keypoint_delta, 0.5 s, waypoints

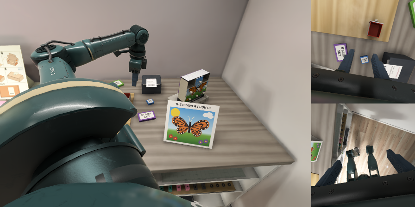R 371 153 32, 0 100 0, 55 0 -84, 110. L -100 341 571, -17 99 1, 4 0 100, 43. Base. Head 57 40. Camera 504, 0 65 76, 100 0 0

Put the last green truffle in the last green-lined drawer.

R500500500 L309550536502503491548503498 B500500500 E500500
